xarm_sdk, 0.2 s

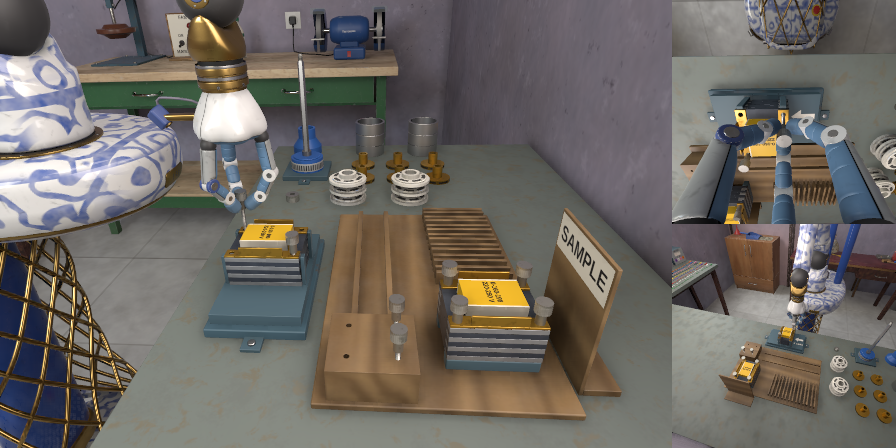R 359 -50 110, 0 1 -100, 51 86 1, 8, tips 0 -12 145, 10 6 145, -10 5 145. Base. Camera 541 -579 355, -9 88 -47, 100 8 -3
arm.set_servo_cartesian([359.2, -50.3, 109.7, 179.5, -0.4, 149.4])
arm.set_gripper_position(45)
arm.move_thumb(0.0, -12.2, 145.3)
arm.move_index(10.0, 5.8, 145.4)
arm.move_middle(-10.4, 5.3, 145.1)
base.move(0.0, 0.0, 0.0)

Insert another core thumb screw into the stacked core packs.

arm.set_servo_cartesian([359.6, -50.1, 105.6, 179.8, 0.0, 178.3])
arm.set_gripper_position(0)
arm.move_thumb(0.0, -10.1, 144.3)
arm.move_index(6.9, 4.2, 144.1)
arm.move_middle(-7.6, 4.7, 143.8)
base.move(-0.1, -0.1, 0.0)
